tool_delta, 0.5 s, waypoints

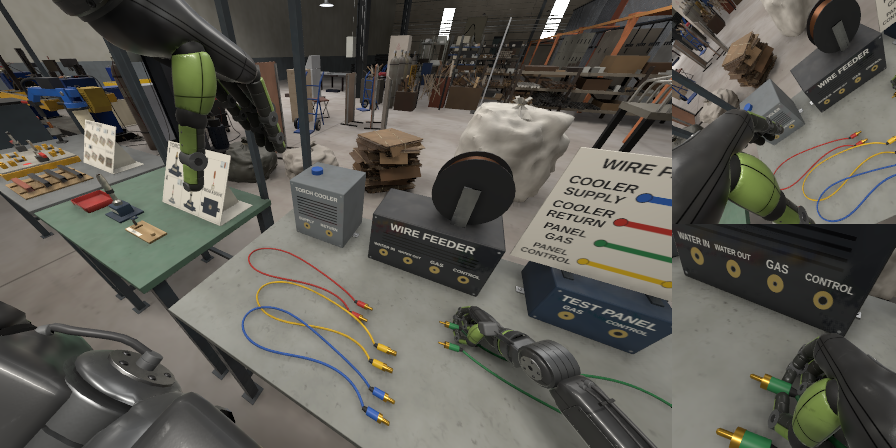R 323 603 314, -42 88 22, 34 -7 94, 2, tips 19 34 105, 18 58 107, 6 43 66, -9 40 58, -21 40 53. L -105 93 243, 0 100 0, -47 0 -88, 96, tips 15 12 123, 21 -106 124, 4 -106 125, -13 -107 122, -28 -104 102. Base. Camera 599, 0 61 79, 100 0 0

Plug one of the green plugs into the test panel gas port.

R493501452493501520498t500506497i501492496m500502496r499502497l500501498 L500499500 B500500500
